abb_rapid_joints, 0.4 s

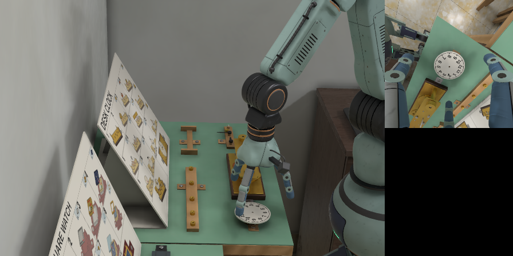R joints -28 0 131 -8 40 34, 276 153 877, 0 0 -100, 100 0 0, 142, tips 0 -81 147, 70 41 147, -71 41 147. Torso joints 166. Base. Camera 470 1387 1687, -3 -89 -46, -100 2 4
MoveAbsJ [-28.2,0.4,130.8,-8.3,39.5,34.2], vmax, fine, tool0;
g_MoveTo 142.1;
Set_thumb [0.0,-81.5,146.6];
Set_index [70.3,40.7,146.7];
Set_middle [-71.1,41.4,146.9];
Set_torso [166.0];
Set_base [0.0,0.0,0.0];

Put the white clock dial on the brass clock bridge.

MoveAbsJ [-27.9,2.5,131.7,-8.8,36.5,34.6], vmax, fine, tool0;
g_MoveTo 123.8;
Set_thumb [0.0,-68.8,146.5];
Set_index [59.8,34.4,146.8];
Set_middle [-60.2,35.4,146.9];
Set_base [0.1,0.1,0.0];
